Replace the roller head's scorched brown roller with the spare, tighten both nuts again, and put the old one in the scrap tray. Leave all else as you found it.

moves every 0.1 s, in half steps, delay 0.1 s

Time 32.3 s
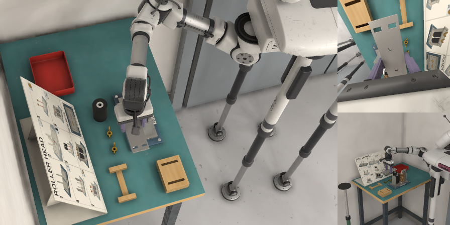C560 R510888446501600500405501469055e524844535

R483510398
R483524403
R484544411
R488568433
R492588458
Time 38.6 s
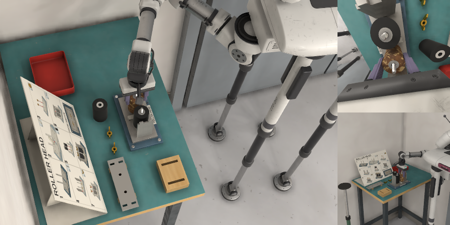C560 R512906485500600500405500469052e533853573

R500460500
R502440499
R500426500
R500420500
R500420500
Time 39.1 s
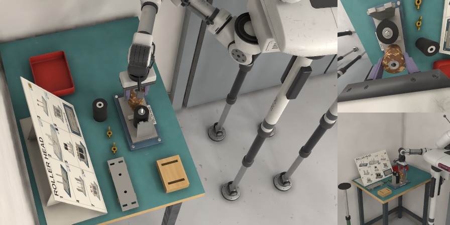C560 R512894485499600500405499469052e534848572

R500424500
R493428503
R467444515
R438464528
R413484537
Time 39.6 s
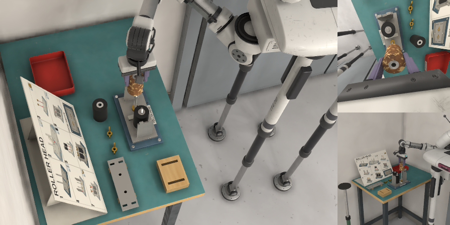C560 R509875486500600500405500469052e536840569

R402496542
R399500543
R398500546
R396500547
R397500544
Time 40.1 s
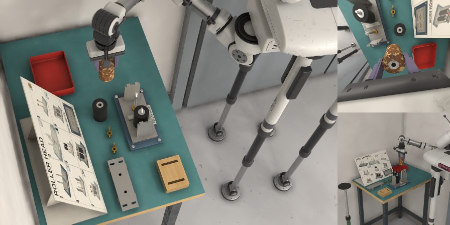C560 R484873497501600500405500469052e534843567

R397500544
R397500544
R399510543
R401524542
R412546537
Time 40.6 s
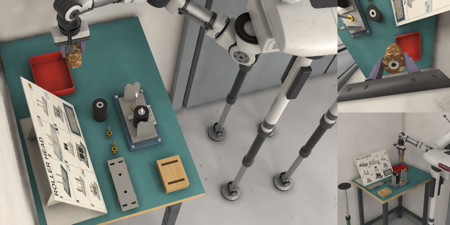C560 R456874509501600500405501469052e528845555

R426568531
R449584523
R469590514
R485576507
R494552501500500500500
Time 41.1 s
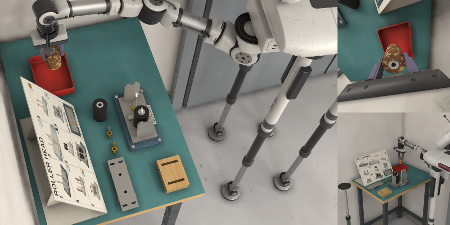C560 R439893517500600500405500469052e522855546

R499524498
R500506500
hold
hold
R500518500
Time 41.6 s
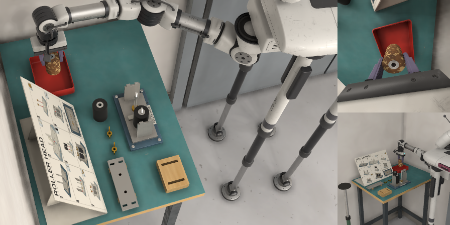C560 R438900517500600500405500469052e521858548

R500538500
R500552500
R500552500
R502542499
R500528500
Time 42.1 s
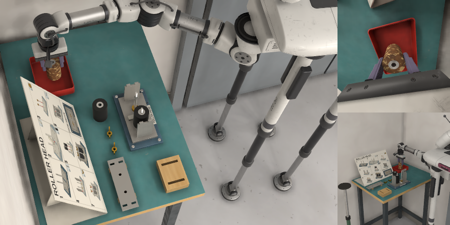C560 R438910517500600500405500469052e521863551

R500512500
hold
hold
R500500500500500500524
hold
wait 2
